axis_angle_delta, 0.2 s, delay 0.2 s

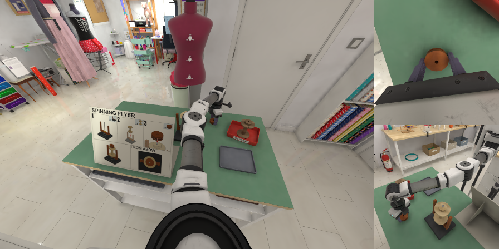R 939 -43 14, -1 0 -100, -93 -38 1, 55. Camera 251 16 612, 71 14 -69, 19 -98 0

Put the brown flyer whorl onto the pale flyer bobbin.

position: 0.0 0.0 1.2; gripper: 4.2
